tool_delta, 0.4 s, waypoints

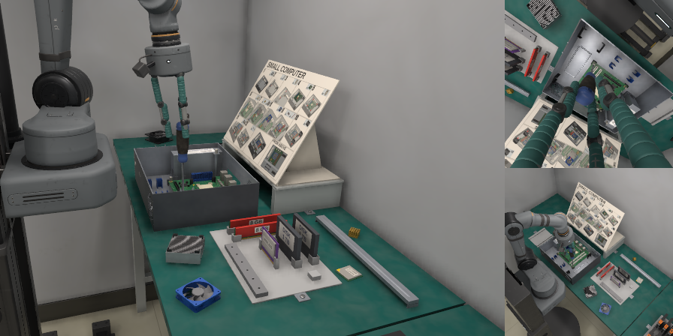R -162 277 973, 13 99 1, -98 13 -16, 36. Base. Camera 491, 2 35 94, 100 -5 0

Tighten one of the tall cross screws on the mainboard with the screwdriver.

R499501507499503524464 B500500500
